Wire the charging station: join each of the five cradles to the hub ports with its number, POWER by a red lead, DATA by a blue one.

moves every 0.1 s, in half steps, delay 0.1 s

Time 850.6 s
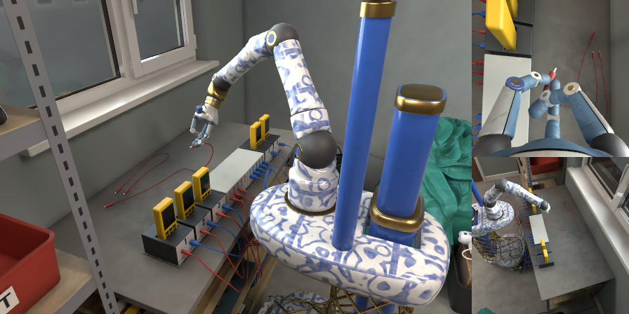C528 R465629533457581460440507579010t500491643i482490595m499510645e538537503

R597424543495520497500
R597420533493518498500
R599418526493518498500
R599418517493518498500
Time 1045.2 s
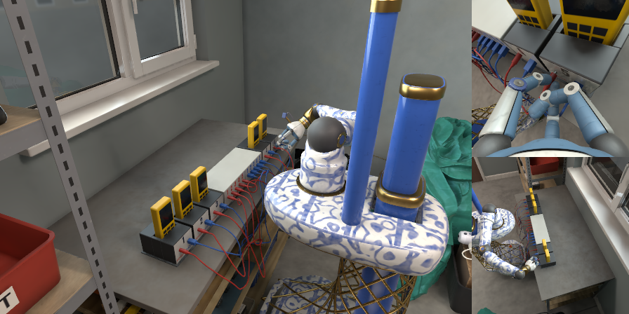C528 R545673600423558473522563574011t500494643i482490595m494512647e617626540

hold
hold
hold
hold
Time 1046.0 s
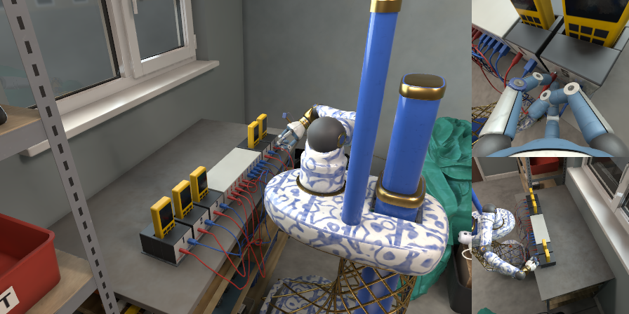C528 R545673601422556471517563576011t500494643i482490595m494512647e615627541

hold
hold
hold
hold
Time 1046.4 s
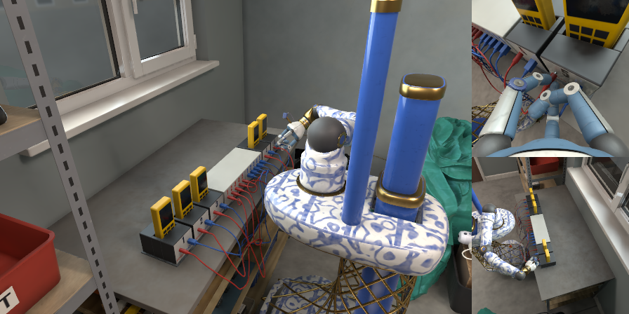C528 R545673601422556471517563576011t500494643i482490595m494512647e615627541

hold
hold
hold
hold
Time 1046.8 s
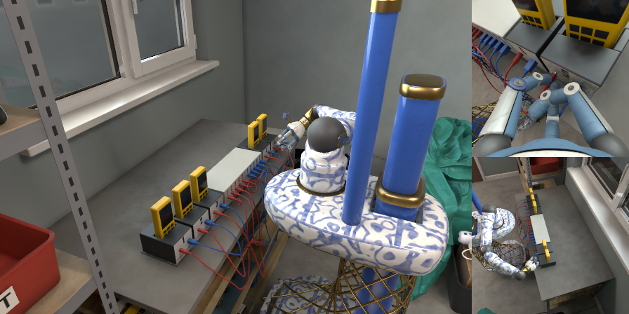C528 R545673601422556471517563576011t500494643i482490595m494512647e615627541

hold
R489500502
R487500503501498502500
hold
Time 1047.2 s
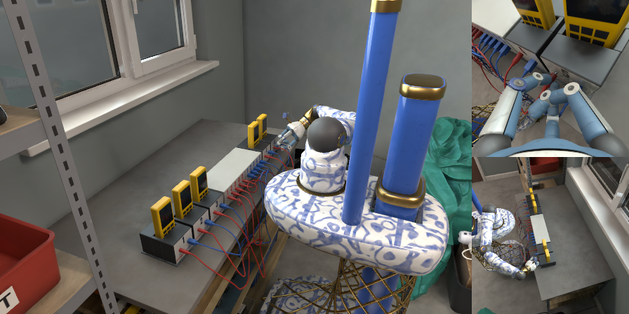C528 R545673601422556471516562576011t500494643i482490595m494512647e615627542

hold
R487500503
hold
hold
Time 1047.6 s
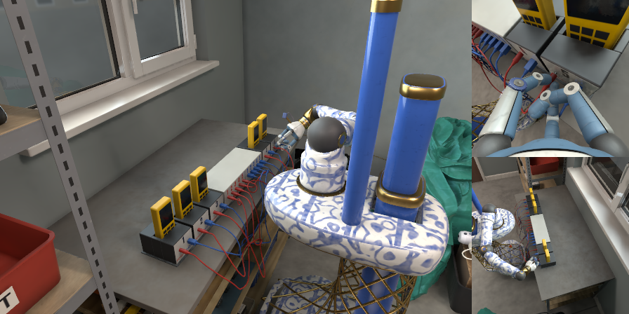C528 R545673601423556471516562577011t500494644i482490595m493511647e615627542

hold
hold
hold
hold
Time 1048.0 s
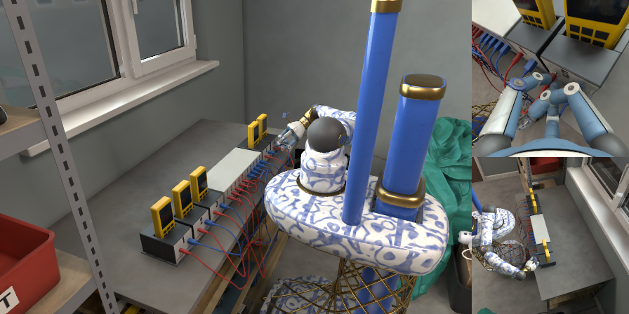C528 R545673601423556471516562577011t500494644i482490595m493511647e615627542

hold
R487500503502498506500
R485500505504494507500
R485500505502494506500
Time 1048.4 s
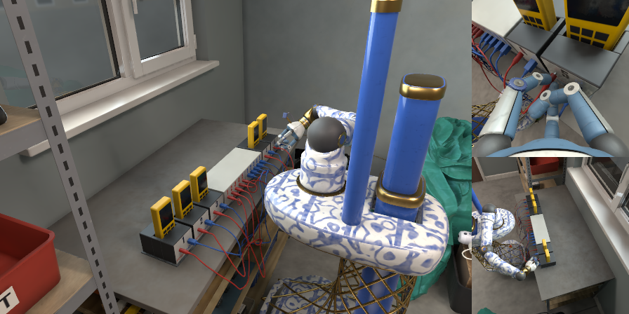C528 R545673601422554470513562578012t500493644i482490595m491510647e614627542

hold
hold
hold
hold
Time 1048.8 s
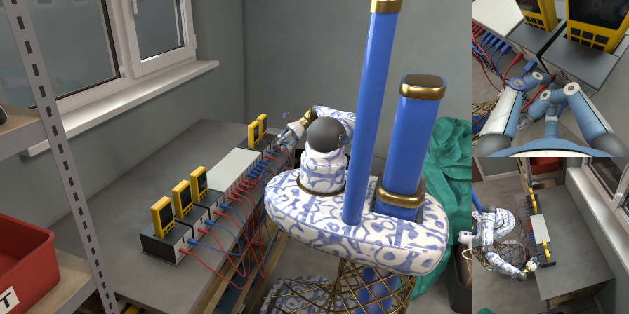C528 R544673601422554469511562578012t500493644i482490595m490510647e613627543

hold
R490500503
R490500506
hold
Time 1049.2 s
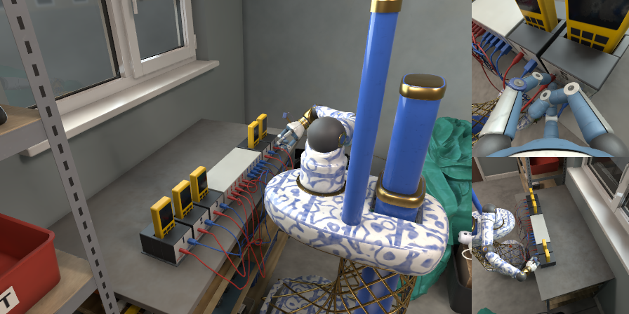C528 R544673601422554469511562578012t500492645i482490595m490509647e612627543

hold
hold
hold
hold
R488502505
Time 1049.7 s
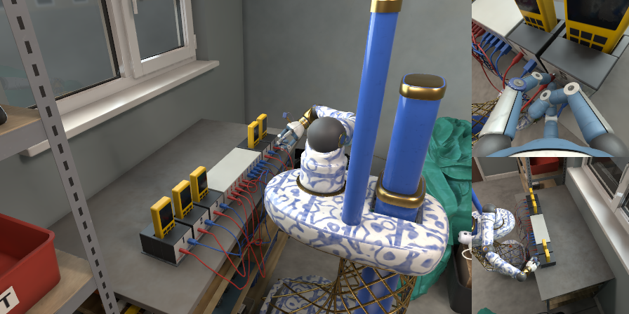C528 R544673601422554469511562578012t500492645i482490595m490509647e612627543

hold
R488502505
hold
R488502505
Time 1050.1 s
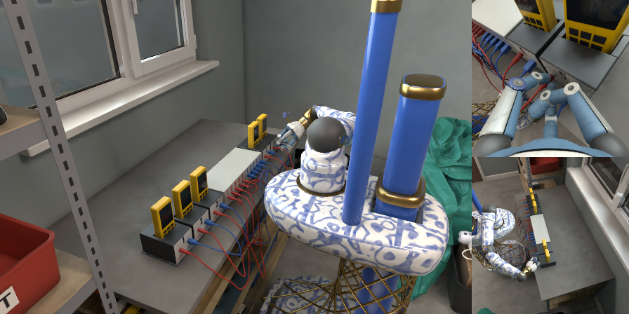C528 R544673602422554468511562578012t500492645i482490595m489508647e612627543

hold
hold
R494502500500504497500
R500504494499508496500
R500504494499506496500
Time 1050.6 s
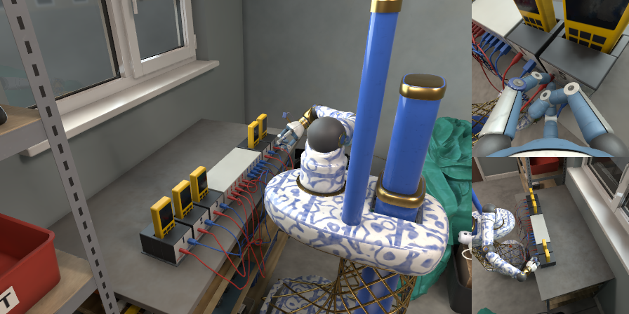C528 R544673601422555470513562577012t500492645i482490595m490508647e614627542

R500502497499502498500
hold
hold
hold
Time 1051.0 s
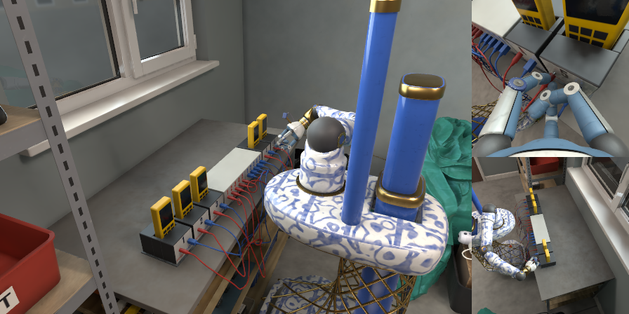C528 R545673601422555471516562577011t500492645i482490595m492509647e614627542

hold
hold
hold
hold
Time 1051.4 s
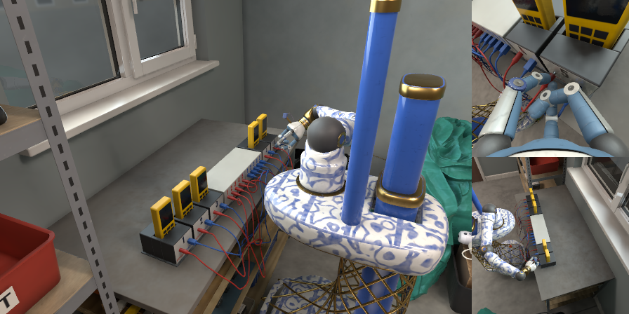C528 R545673601422555471516562577011t500492645i482490595m492509647e615627542

hold
hold
hold
hold
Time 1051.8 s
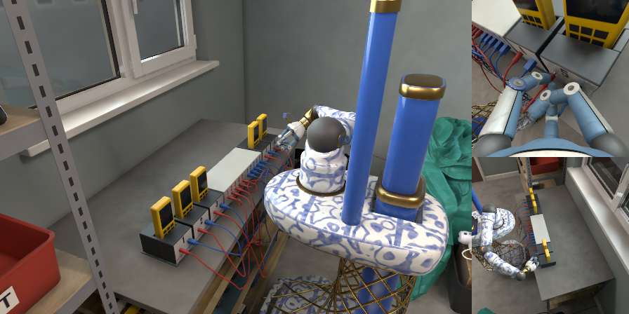C528 R545673601422555471516562577011t500492645i482490595m492509647e615627542

hold
hold
R500500500
R502500499
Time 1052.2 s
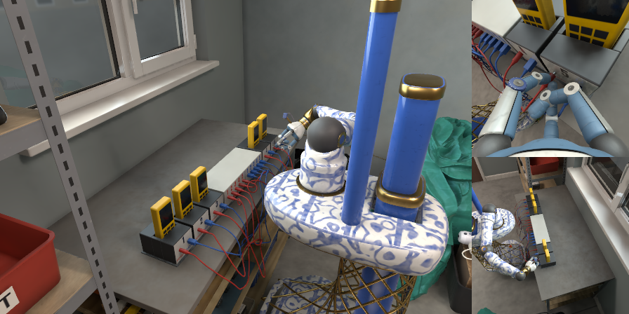C528 R545673601422555471516562577011t500492645i482490595m493509647e615627542

R506500498
R509500495
R512498492
R515496493
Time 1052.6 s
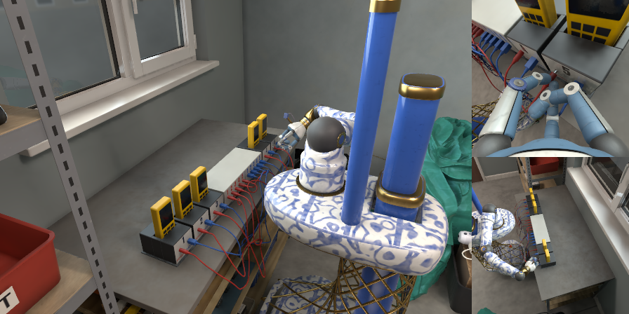C528 R547673600422555471516562577010t500493644i482490595m495510646e616627540

R516490491
R516488491
R512492495
hold
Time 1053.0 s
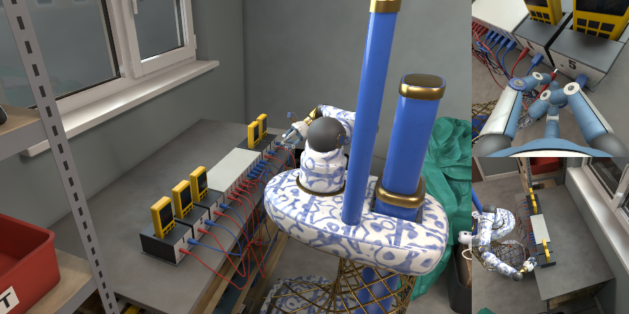C528 R550671598422555471516562577010t500493644i482490595m495510646e619626539

hold
hold
hold
hold
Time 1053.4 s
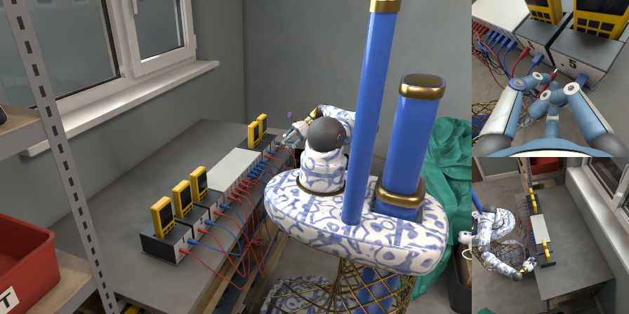C528 R550671598422555471516562577010t500493644i482490595m495510646e619626539

hold
hold
R519488510509504495500
R541474523518508490500
R561464540527512485500
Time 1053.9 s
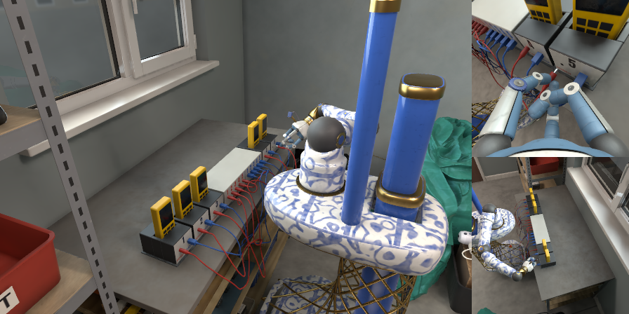C528 R553670600423559475519558579010t500493644i482490595m495510646e621623537

R565464560531516481500
R555474585531516481500
R536488603527516482500
R511504614524514485500
